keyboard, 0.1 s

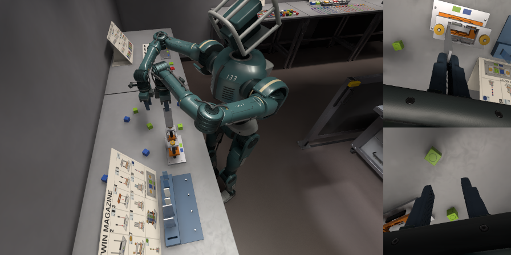R -271 750 862, 1 100 1, 7 -1 100, 40. L -129 612 685, 0 100 1, 18 1 -98, 4. Base. Camera 919, -1 74 67, 100 1 0

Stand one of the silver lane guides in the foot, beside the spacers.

L> d1 f3 x4
